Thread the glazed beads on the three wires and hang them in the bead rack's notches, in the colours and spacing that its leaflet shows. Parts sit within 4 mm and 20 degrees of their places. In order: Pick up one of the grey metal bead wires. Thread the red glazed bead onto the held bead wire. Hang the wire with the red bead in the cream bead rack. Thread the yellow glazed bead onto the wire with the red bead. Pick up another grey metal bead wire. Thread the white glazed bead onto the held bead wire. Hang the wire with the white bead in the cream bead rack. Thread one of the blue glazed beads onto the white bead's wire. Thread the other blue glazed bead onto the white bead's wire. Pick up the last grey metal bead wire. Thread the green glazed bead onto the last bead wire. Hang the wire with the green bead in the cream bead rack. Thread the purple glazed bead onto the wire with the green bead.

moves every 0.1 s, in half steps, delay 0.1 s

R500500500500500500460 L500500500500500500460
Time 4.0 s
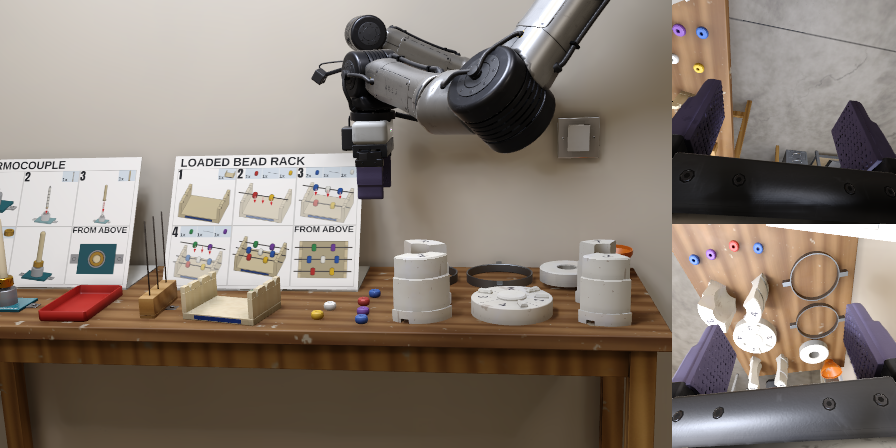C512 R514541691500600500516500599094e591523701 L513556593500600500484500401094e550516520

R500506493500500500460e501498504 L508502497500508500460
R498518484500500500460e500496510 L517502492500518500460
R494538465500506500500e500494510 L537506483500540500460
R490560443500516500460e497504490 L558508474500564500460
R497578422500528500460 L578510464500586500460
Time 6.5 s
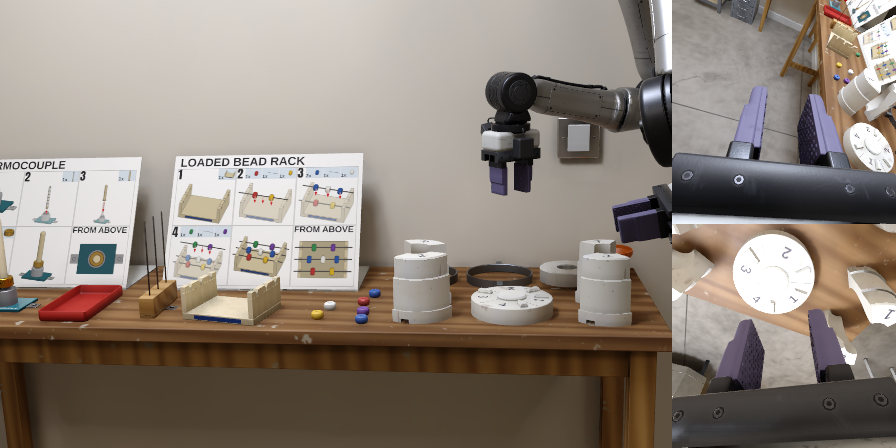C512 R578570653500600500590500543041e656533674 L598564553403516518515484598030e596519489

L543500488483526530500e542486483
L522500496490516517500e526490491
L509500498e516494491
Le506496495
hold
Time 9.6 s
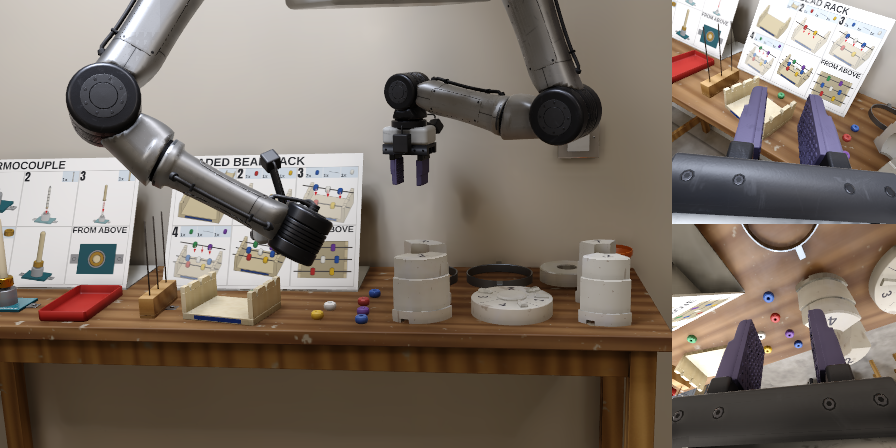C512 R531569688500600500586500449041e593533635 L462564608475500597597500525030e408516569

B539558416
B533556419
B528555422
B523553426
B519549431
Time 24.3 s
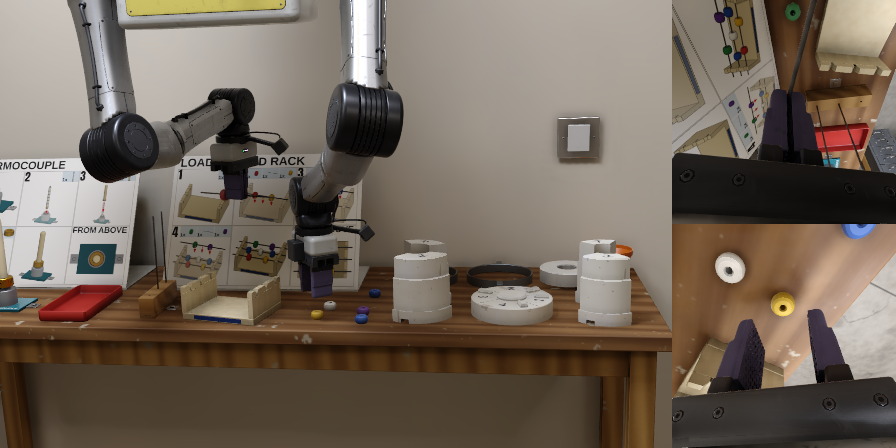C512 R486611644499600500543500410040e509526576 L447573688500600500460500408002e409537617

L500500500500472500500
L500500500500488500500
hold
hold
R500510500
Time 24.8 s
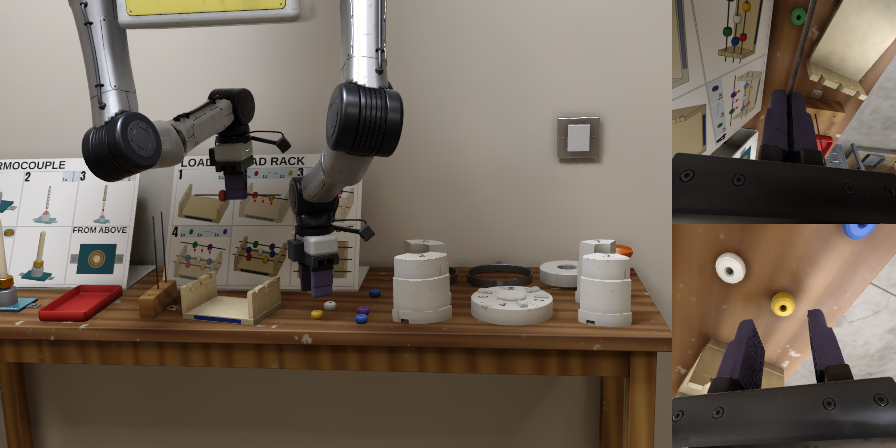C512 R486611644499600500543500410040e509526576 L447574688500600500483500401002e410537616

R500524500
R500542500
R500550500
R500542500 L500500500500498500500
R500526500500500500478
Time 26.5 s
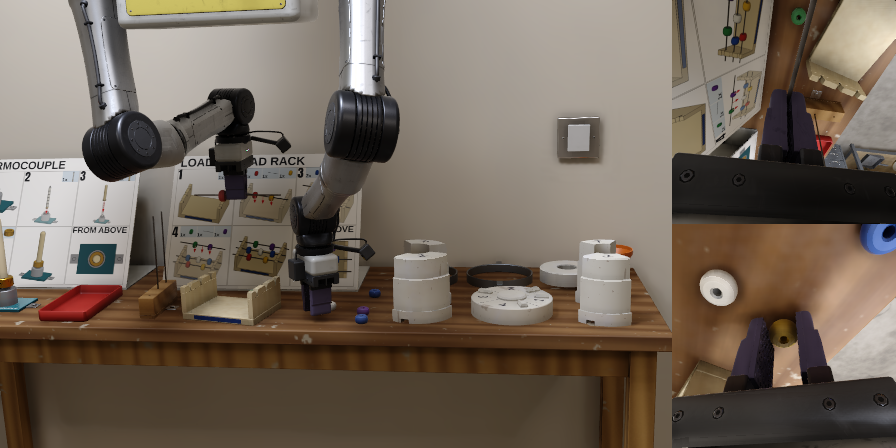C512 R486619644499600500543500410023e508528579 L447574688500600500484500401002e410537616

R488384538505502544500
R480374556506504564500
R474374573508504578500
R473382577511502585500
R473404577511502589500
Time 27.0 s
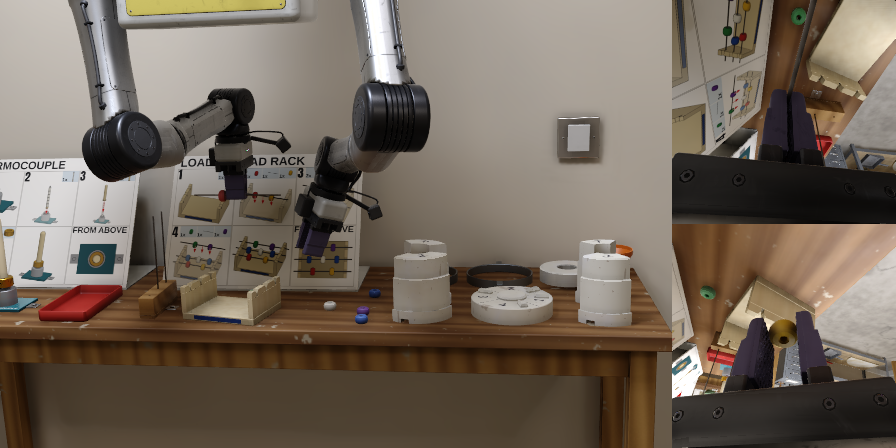C512 R483591654459591505536521409023e521526576 L447574688500600500484500401002e410537616

R475426579510504592500
R479452578509504590500
R484468579509504588500
R488480571510506577500e472540569
R490486558507506564500e461534561
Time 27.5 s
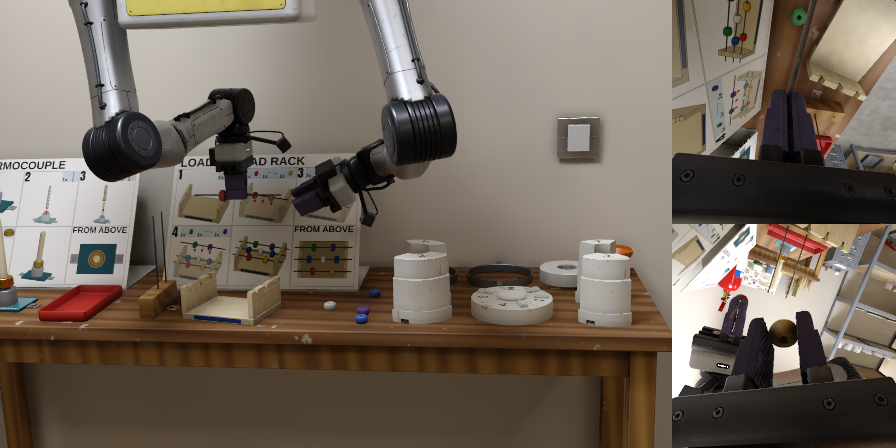C512 R477574674408536513506547412023e530533590 L447574688500600500484500401002e410537616

R491492538505504544500e466524545
R496494525502502528500
hold
R500500502501500504500
R500500500
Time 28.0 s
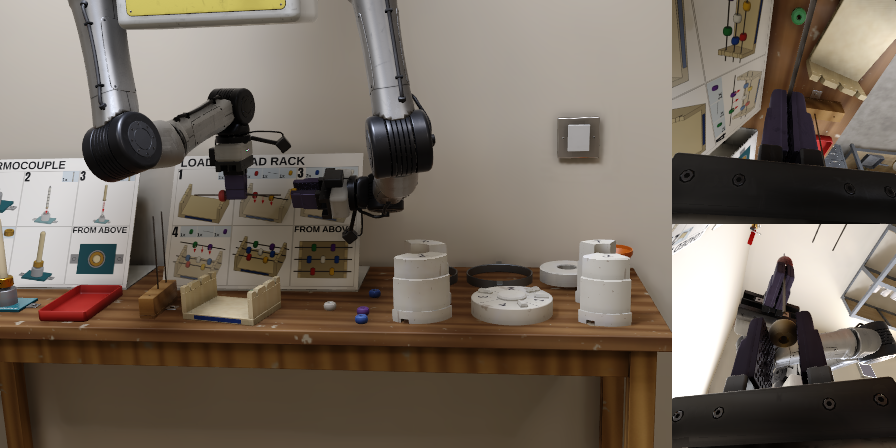C512 R476571683401500517485550415023e524538601 L447574688500600500484500401002e410537616

hold
hold
hold
R496502499
R490502501
R480502503
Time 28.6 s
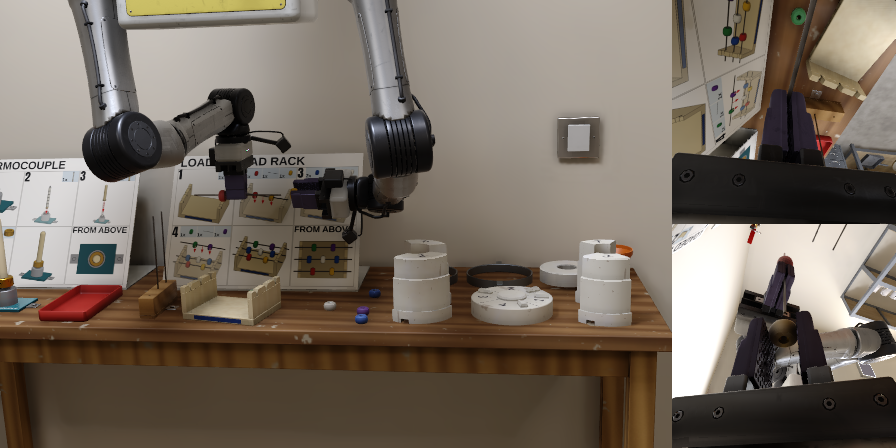C512 R475572683401500517486550415023e523538601 L447574688500600500484500401002e410537616

R474500504
R470500504
R466500505
R458500506
R451500507
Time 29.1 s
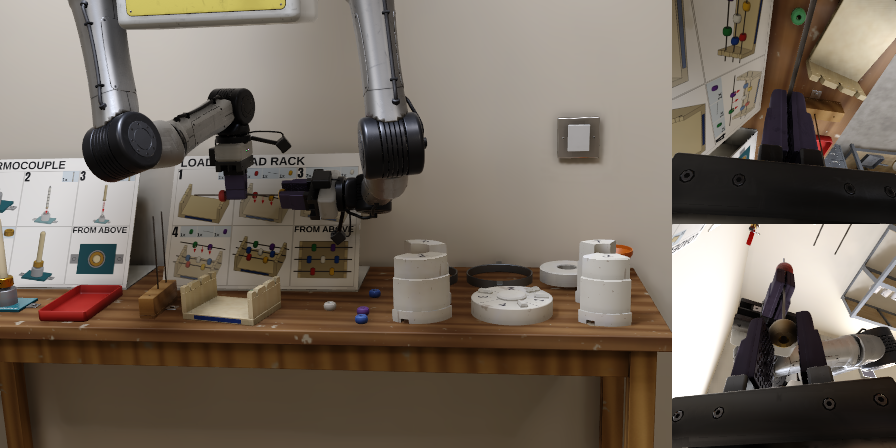C512 R468572685401500517486550415023e519539602 L447574688500600500484500401002e410537616

R447500508
R447500508
R456500505
R470500504
R486500502
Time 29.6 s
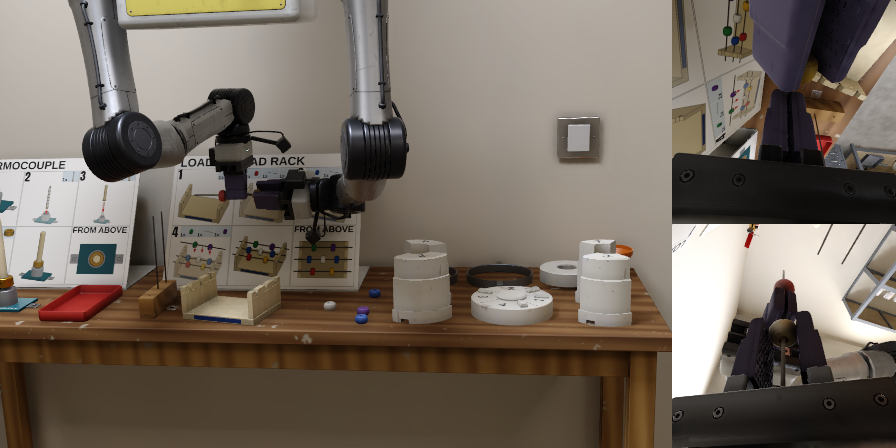C512 R456572686401500517486550415023e513540604 L447574688500600500484500401002e410537616

R496500501500500500511 L500500500
hold
hold
hold
hold
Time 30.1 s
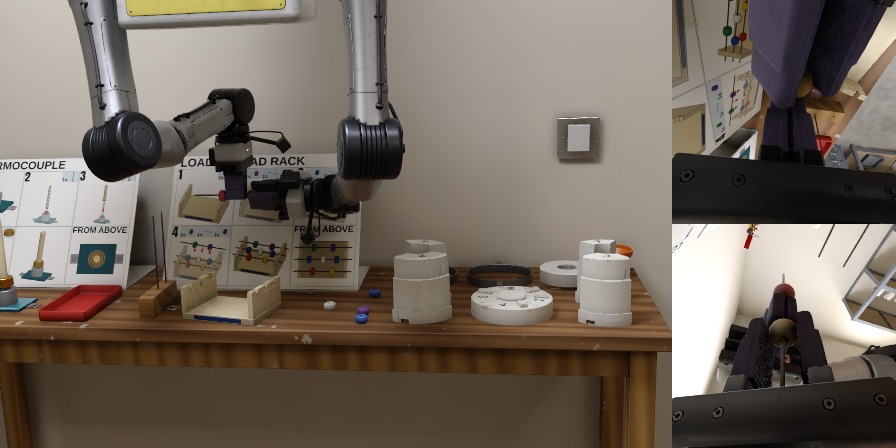C512 R454572687401500517486550415033e512540604 L447574688500600500484500401002e410537616

hold
R504500499
R520500497
R544500493
R573500487500500498500
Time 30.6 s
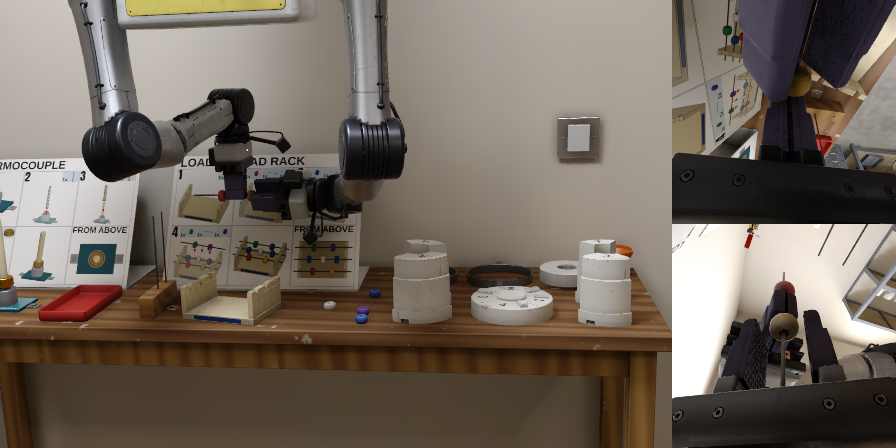C512 R457572686401500517486550415034e513540604 L447574688500600500484500401002e410537616

R591502484499498494500
R586502481499496480500
R569504477501496465500e556482471 L500500498
R556506471501494449500e557476465 L498504484500504500500
R554506468499492437500e564472466 L495512464500508500500
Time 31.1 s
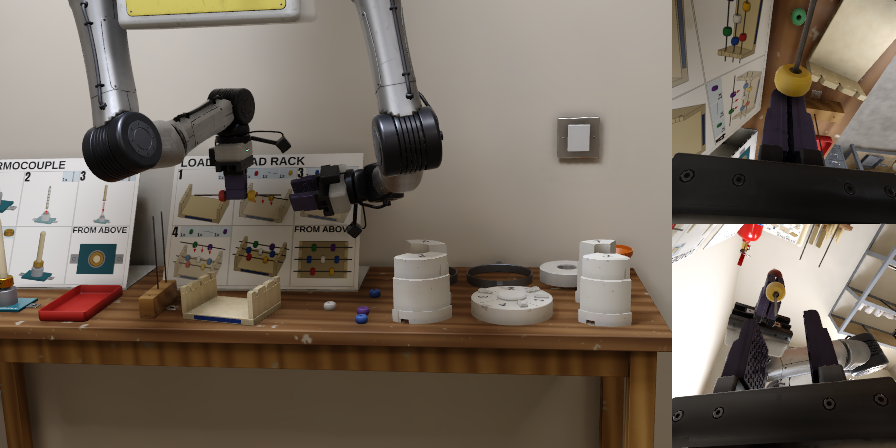C512 R477572681403518514497551414034e527537599 L447574688500600500484500401002e410537616

R556504467498490432500e567470472 L492536434500512500500
R558506467498490430500e559472475 L488562407500518500500
R554506468498492432500 L485592383500522500500
R550504470499492437500 L484608377500520498500e426466438
R543502477501494449500 L487602389500516498500
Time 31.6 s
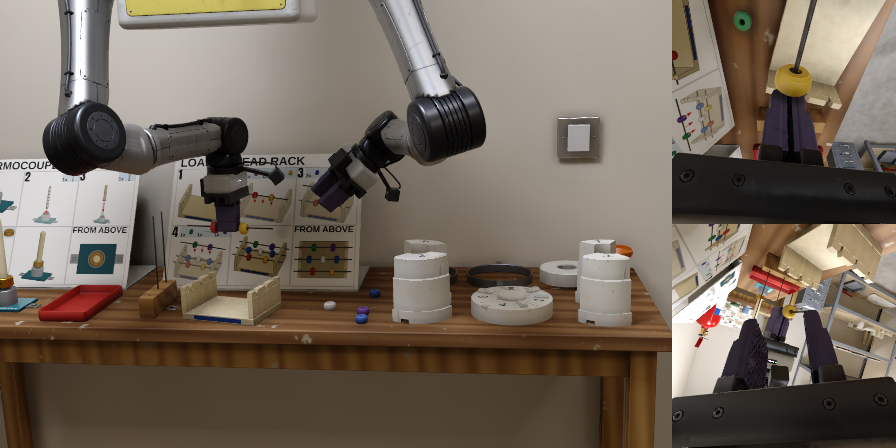C512 R491574673429570506532540414034e541530591 L444589666500600500470500405002e398531603

R534500483501496464500 L488582407500512498500
R519500491499498478500 L492554434500508498500
R510500497499498490500 L494530460
L498512484
L501504494
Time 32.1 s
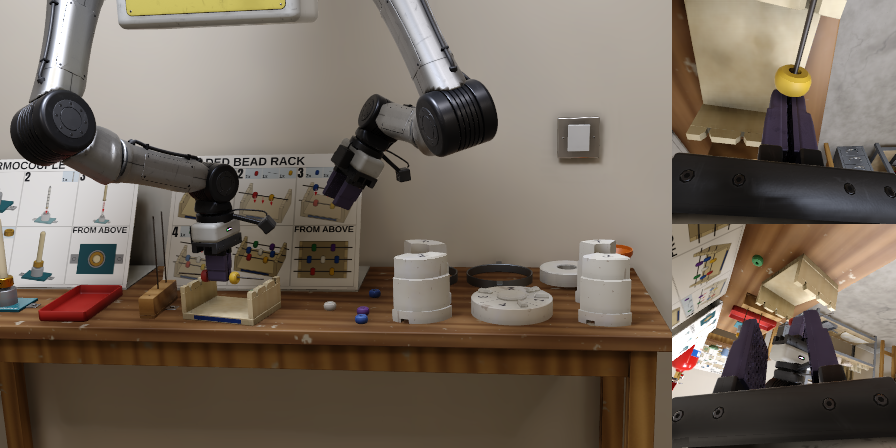C512 R497574669448585504543530415034e545528590 L442605648501600500462500407002e389526595

hold
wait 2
L500502502
L500506502
L500516502
L500526500
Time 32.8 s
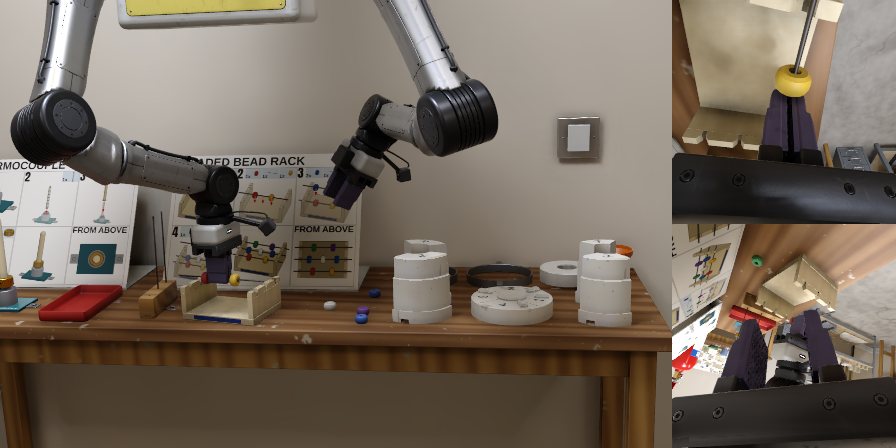C512 R497574669448585504543530415034e545528590 L442606648501600499462500407002e389526595

L500528500e496510515
L498524500e496510513
L498518500
L500512500500500500512
hold
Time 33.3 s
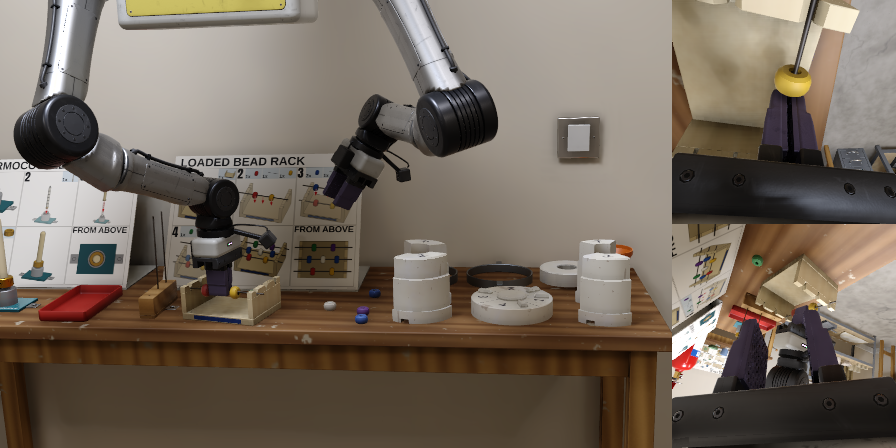C512 R497574669448585504543530415034e545528590 L442612648501600499462500407002e389528597

hold
hold
hold
hold
L500498500
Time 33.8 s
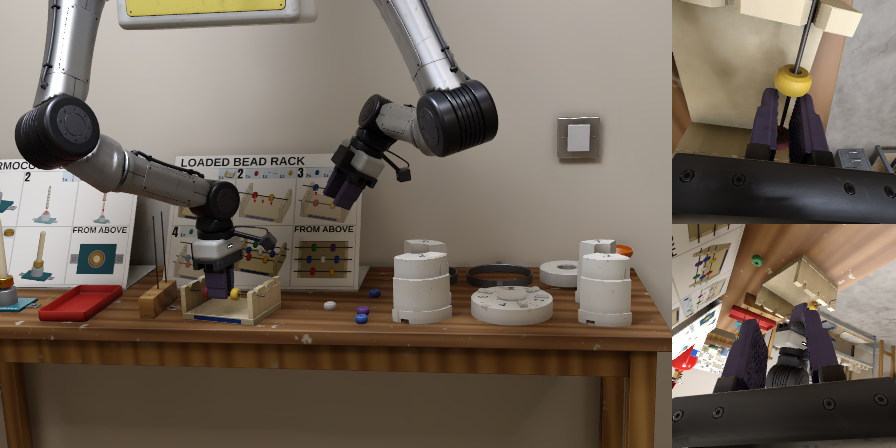C512 R497574669448585504543530415034e545528590 L442612648501600499462500407014e389528598

L500484500
L500466500500502500500
L500434500500508500500
L496408501500518500516e473482480
L488388502500542500500e448486494
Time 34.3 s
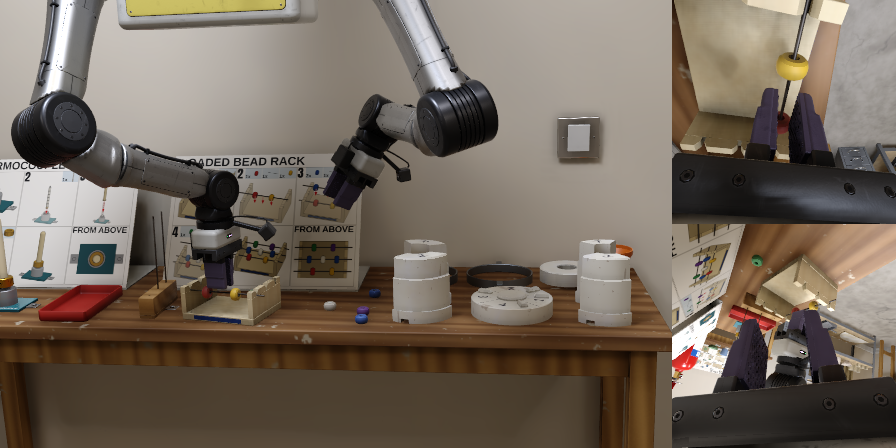C512 R497574669448585504543530415034e545528590 L442602648501600499459500409014e387525594

L478386503500568500500e426498517
L468400505500592500500e408508544
L461422508500606500500e399516568
L455452509500612500500e398516586
L455476509500614502500e401512598
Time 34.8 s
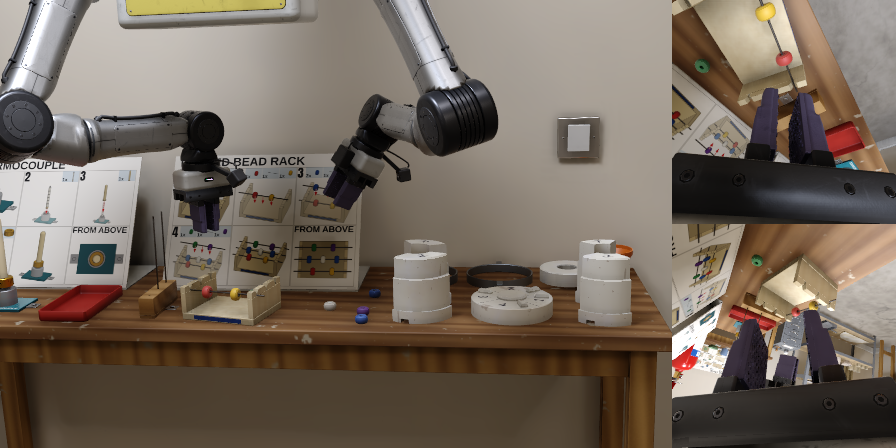C512 R497574669448585504543530415034e545528590 L436579649501600499414501449014e369526602

L455492509500614502500e408506605
L455498509498612500500e415498606
L455500509498612500500e422490603
L455502509498614500500e430482601
L457502508500612500500e438476596
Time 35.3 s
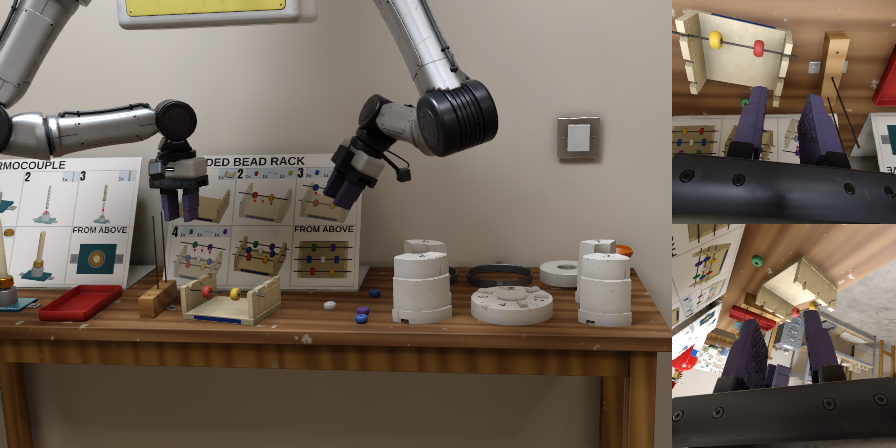C512 R497574669448585504543530415034e545528590 L423576651499600499416500554030e343525633

L455500509500612502500
L455500509503610510500
L453500511511608519500
L454500515522600525500
L454498517533592531500
